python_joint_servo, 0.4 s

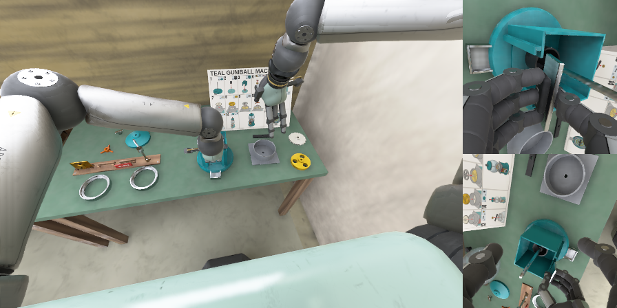R joints 125 40 -119 109 -67 5 -37, 590 -207 336, 34 2 -94, -91 -25 -34, 78, tips 0 -49 145, 23 102 129, 0 47 147, -23 102 129. L joints 96 7 -114 100 -67 -31 -2, 575 -14 162, 54 -1 -84, 84 -7 54, 7, tips 0 17 147, 23 -5 141, 0 -8 142, -23 -2 139. Torso joints 727. Base. Camera 126 -13 727, 59 -10 -80, -17 -99 0
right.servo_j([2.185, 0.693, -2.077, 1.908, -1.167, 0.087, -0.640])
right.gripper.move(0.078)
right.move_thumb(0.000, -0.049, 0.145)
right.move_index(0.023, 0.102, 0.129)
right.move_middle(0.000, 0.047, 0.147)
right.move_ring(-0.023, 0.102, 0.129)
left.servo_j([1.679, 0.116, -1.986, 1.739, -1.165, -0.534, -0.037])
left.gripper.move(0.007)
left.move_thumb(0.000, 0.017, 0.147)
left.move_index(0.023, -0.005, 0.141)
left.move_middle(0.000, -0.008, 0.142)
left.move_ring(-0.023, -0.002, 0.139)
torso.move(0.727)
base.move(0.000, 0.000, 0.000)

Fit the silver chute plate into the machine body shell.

right.gripper.move(0.079)
right.move_thumb(0.000, -0.048, 0.145)
right.move_middle(0.000, 0.048, 0.147)
left.servo_j([1.656, 0.069, -2.000, 1.690, -1.199, -0.550, 0.011])
left.gripper.move(0.000)
left.move_thumb(0.000, -0.007, 0.136)
left.move_index(0.023, 0.004, 0.136)
left.move_middle(0.000, 0.004, 0.136)
left.move_ring(-0.022, 0.004, 0.137)
